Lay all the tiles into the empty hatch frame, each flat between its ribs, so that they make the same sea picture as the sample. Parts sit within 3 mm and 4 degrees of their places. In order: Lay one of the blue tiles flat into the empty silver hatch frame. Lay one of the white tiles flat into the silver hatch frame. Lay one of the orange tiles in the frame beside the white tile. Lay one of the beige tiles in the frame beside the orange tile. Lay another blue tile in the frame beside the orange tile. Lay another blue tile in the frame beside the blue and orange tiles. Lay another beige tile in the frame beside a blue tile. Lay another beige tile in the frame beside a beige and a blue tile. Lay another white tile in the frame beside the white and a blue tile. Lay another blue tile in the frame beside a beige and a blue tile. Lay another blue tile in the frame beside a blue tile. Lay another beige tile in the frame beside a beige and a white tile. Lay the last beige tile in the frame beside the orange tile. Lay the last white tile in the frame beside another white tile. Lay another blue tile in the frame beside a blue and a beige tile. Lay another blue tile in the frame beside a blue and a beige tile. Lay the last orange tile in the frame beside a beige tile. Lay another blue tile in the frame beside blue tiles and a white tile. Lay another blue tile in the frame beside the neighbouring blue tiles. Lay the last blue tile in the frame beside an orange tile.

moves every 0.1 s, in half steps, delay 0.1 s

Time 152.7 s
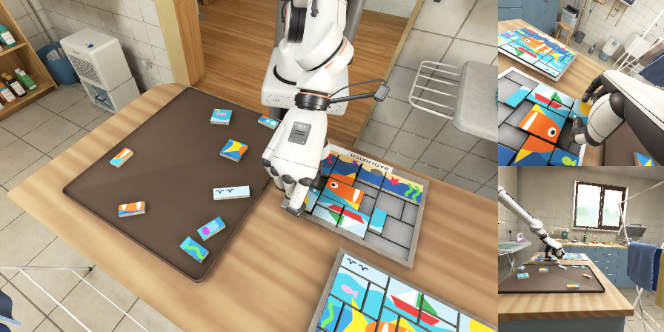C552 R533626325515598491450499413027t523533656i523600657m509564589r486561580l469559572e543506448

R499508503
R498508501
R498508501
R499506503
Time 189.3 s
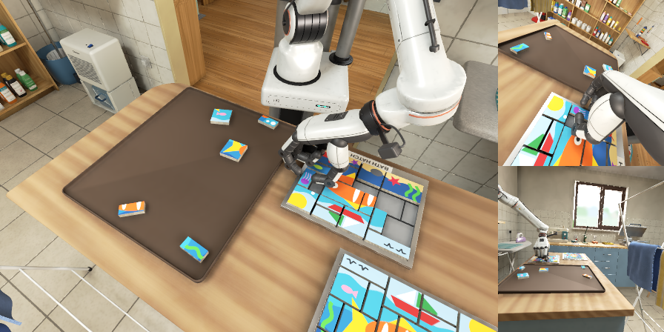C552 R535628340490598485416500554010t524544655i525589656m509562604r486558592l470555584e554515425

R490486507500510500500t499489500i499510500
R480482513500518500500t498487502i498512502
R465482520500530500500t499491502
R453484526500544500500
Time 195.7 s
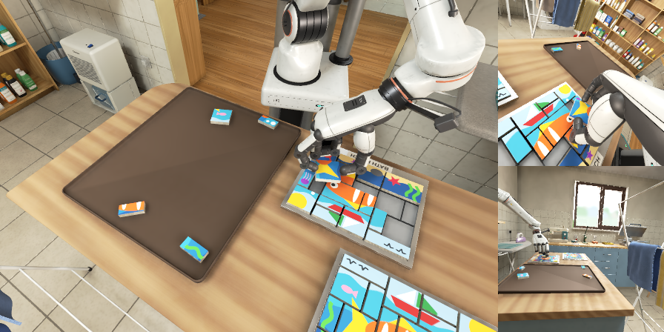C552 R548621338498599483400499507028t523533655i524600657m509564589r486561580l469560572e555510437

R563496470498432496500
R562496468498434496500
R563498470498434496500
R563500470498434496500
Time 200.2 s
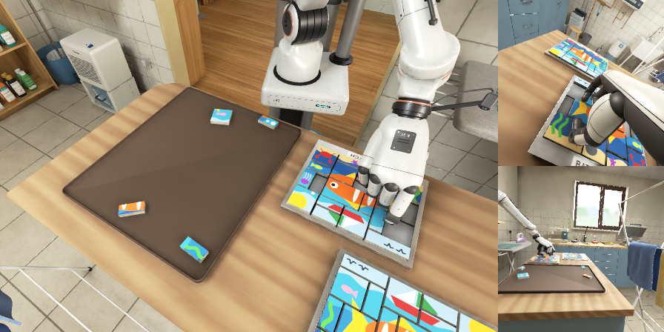C552 R580628323515598491451500413031t525531655i524603659m509564589r486561579l469560572e554508441

R499492503
R499484503t499496502
Rt499497502m500500501r500500501l500500501
Rt499501500i499500500m500499507r500500504l500500504
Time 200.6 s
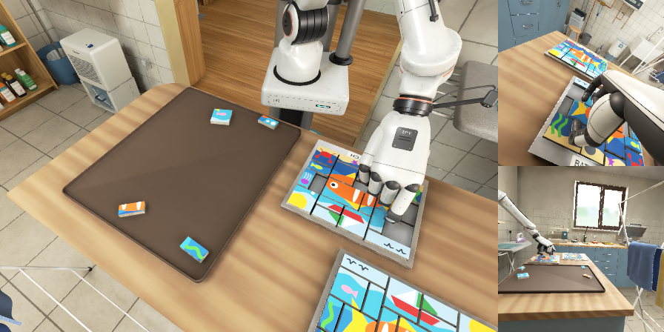C552 R580626323515598491451500413034t524528657i524603659m509564589r486561579l469560572e554508442

Rt499503500m500499508r500497508l500498505
R498496501m500500508r500498505l501497508
Rm500499508r500497508l501498505
R496496502m500499507r500498506
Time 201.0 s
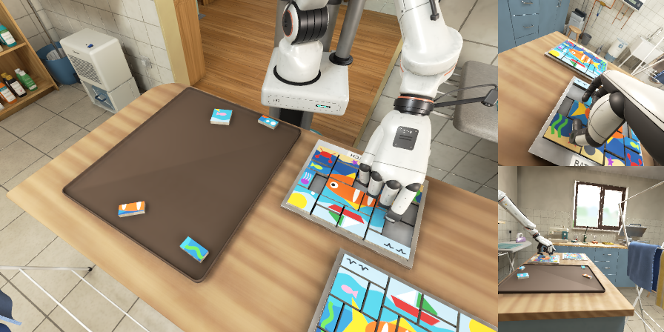C552 R580626323515598491451499413032t523530657i523603659m509564599r486559587l469557580e554508442

R487492500500502500500m500499505r500498505l501500502
R473486500500504500500r500500503l501500502
R451484500500508500500
R427486501500512500500l500499502
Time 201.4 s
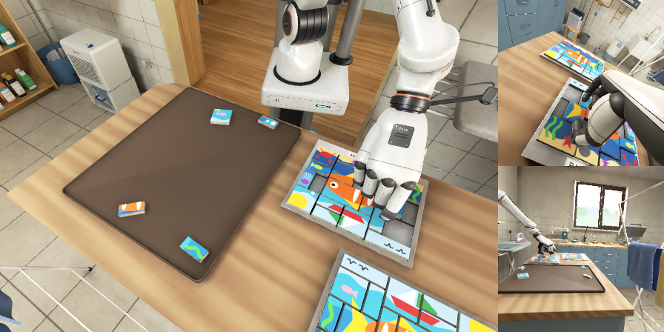C552 R577625322515598491449499414031t523530657i523603659m509562605r486557593l469557582e553508443

R403488500500518500500m500500501
R387490499498520501500
R381494500498520501500l501500501
R378494499500522500500
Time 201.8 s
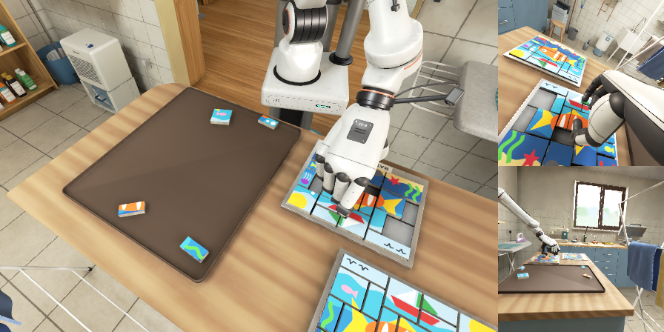C552 R554622322514598488438499421031t523530657i523603659m509562606r486557594l469556584e549507446

R378496499501522502500
R383498499499522503500
R380500498499522503500
R377498497499522503500
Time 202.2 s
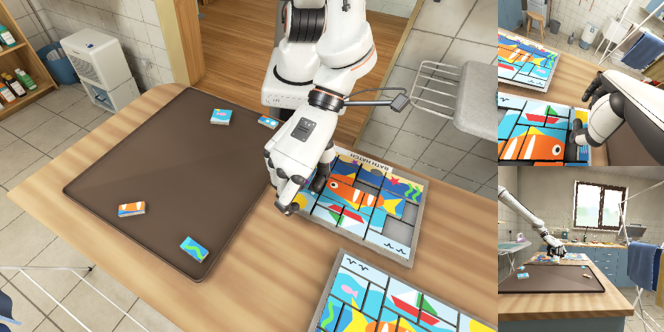C552 R531622322513598487428500431031t523530657i523603659m509562606r486557594l470556585e545507446

R380498498499522503500
R380498498499522503500
R380498498499522503500
R378498499501522502500
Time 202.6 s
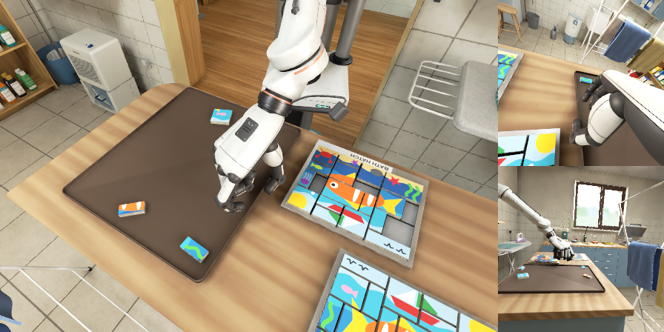C552 R501622321510598484416500445031t523530657i523603659m509562606r486557594l470556585e540508442

R380498498501522502500
R382498497500522504500
R380498498500522504500
R379500496499522503500
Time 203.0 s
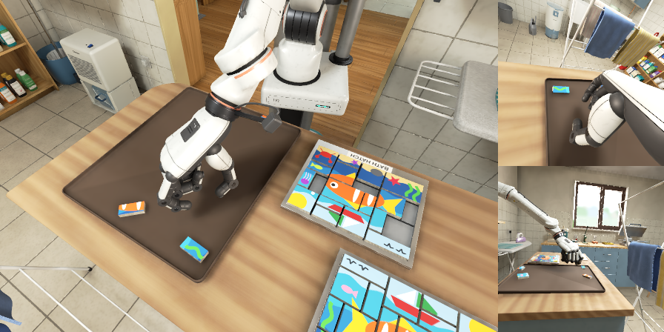C552 R475622321508598484409501459031t523530657i523603659m509562606r486557594l470556585e533511435

R379502496499522503500
R385504498499520503500
R398506498499518503500
R416510498500516504500
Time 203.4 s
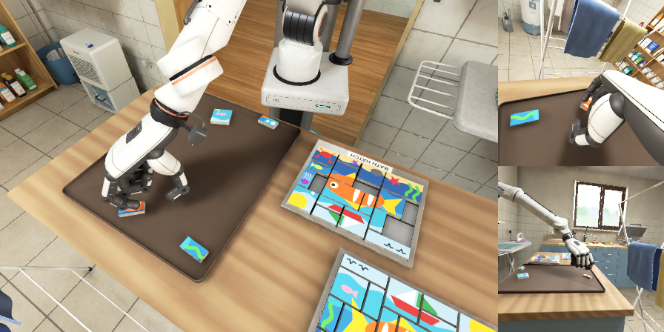C552 R449623320506598483404501473031t523530657i523603659m509562606r486557594l470556585e524516427

R443512498500512504500
R466512499499508503500
R487508500
R498504501
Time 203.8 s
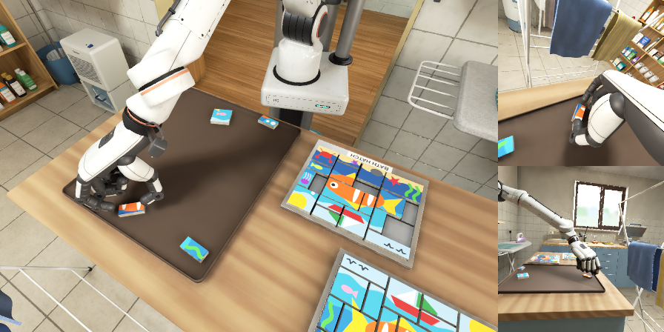C552 R437626320504598483402500481031t523530657i523603659m509562606r486557594l470556585e517521422

R503504501499500503500
hold
hold
hold
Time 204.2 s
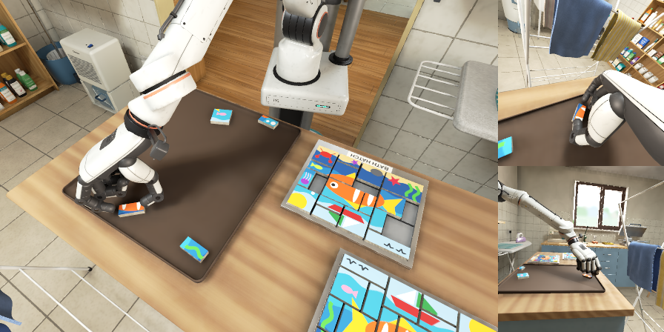C552 R437627320503598482402499481031t523530657i523603659m509562606r486557594l470556585e517521422

hold
hold
R503496501
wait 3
R501504502500502500500
R501508502
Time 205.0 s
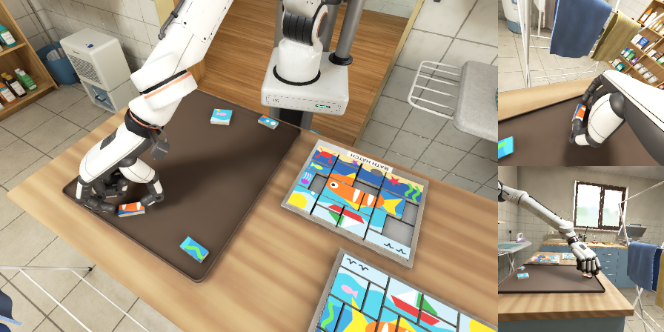C552 R437626320503598482402499481031t523530657i523603659m509562606r486557594l470556585e518521422

R501512502500502500500
R501512502
R503508501
R501504502
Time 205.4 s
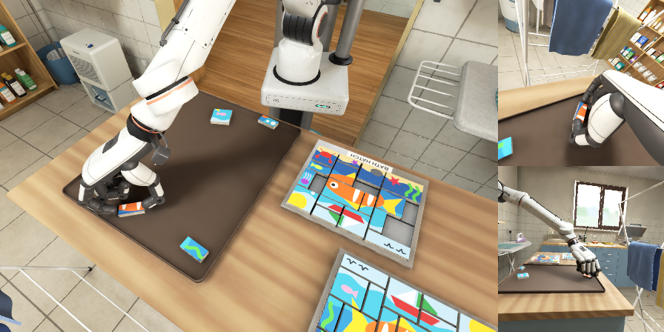C552 R437629320502598482402499482031t523530657i523603659m509562606r486557594l470556585e517522421

R501500502
hold
Rt501503497i501497498
Rt501505497i501495498
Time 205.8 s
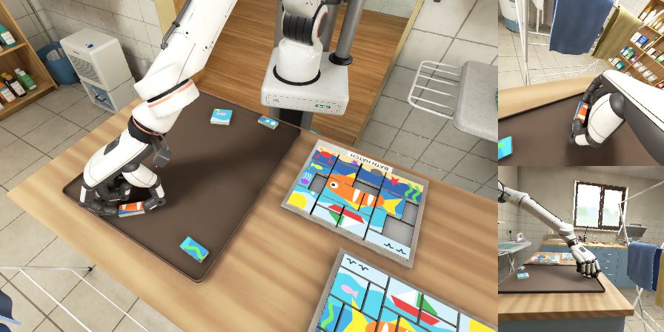C552 R437630320502598482402499482031t523530657i523603659m509562606r486557594l470556585e517522421

hold
Rt500499501i500501500
Rt500503500i500497499m500500498r500500498l500500498
Rt500508499i501492498m500499495r500500496l500500496
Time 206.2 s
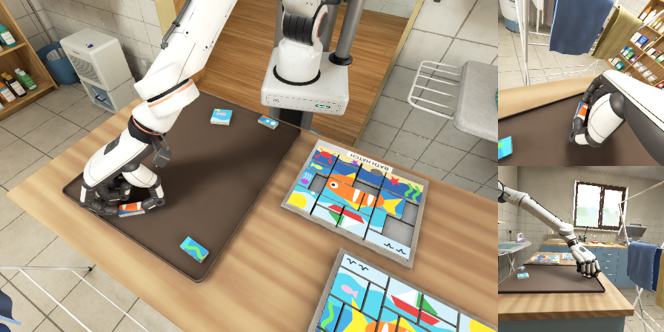C552 R437630320502598482402499482027t523533655i524600657m509562606r486557594l470556585e517522421

Rt501507497i501493497r500500496
Rt501508497i501492497m500500495r500500496l501501496
Rt501509497m500500495r500500496l501501497
Rt500510497i501491497m500500496r500500496l501501497
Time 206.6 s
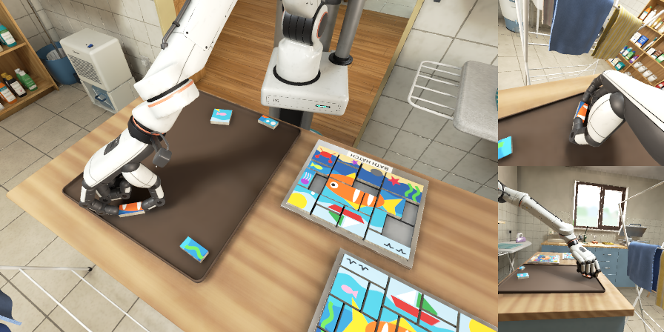C552 R437630320502598482402499482027t524532656i523600657m509562599r486557589l470557580e517522421

Rt500510496m500500496r500501496l500501497
R501496502t501511496i502490496m500500496r499501496l500501497
R501484502
R503470501t501512496i502489496m500501497r499501497l500501498
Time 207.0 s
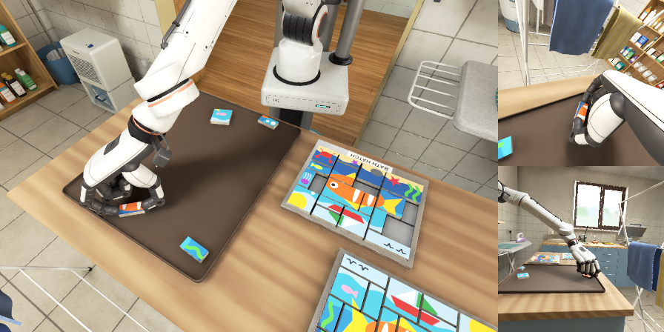C552 R437630320502598483402499482027t524533655i524600657m509562594r486558584l470558576e517522421

R510466502500494500500
R522472504500488500500t500513496i501488495m500501497r500502498l500501498
R539476507500480500500
R556478508500472500500m500501498r500502498
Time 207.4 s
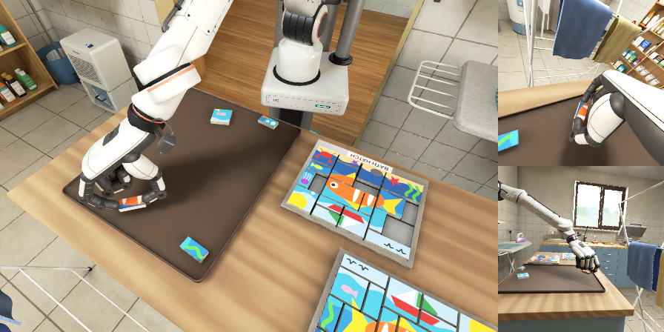C552 R440624320503598483403499478027t524533655i523600657m509563591r486559581l469559574e519520424

R567486509499464498500
R577492510499458498500
R576496513499458498500
R571498511499462498500
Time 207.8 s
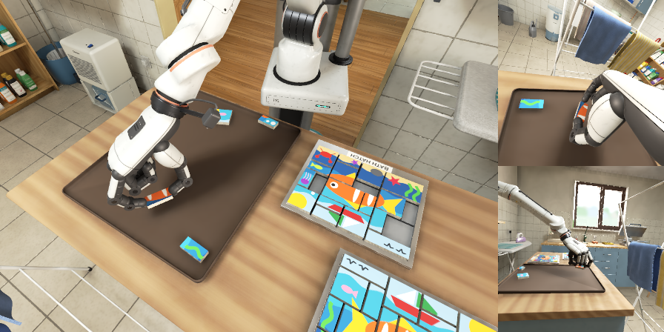C552 R456621321507598484414498450028t523533655i523600657m509564589r486560580l469559573e525514432

R564498508499464498500
R558498509501468497500
R556500508501470497500
R553498507499472498500
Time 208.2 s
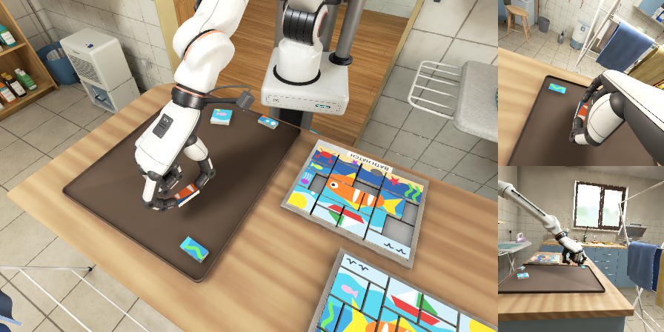C552 R470621323511599487430499429028t523533655i523600657m509564589r486560580l469559573e528511437

R553498507499472498500
R553498507499472498500
R556500508501470497500
R560500508501468497500
